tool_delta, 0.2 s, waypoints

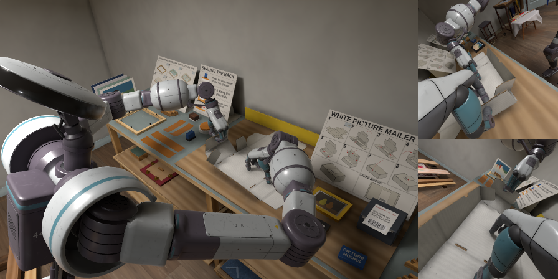R 142 909 1019, 0 100 2, -62 -1 79, 71, tips 22 -7 152, 21 116 154, 8 54 93. L -32 832 1198, -8 99 12, -62 -14 77, 0, tips 25 -41 133, 29 -60 134, 9 -56 78. Base. Camera 938, -5 57 82, 100 9 0

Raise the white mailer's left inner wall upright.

R500501524495501499478t499516501i500486496m500500500 L496500503500501500500t500501500i500499500m500500500
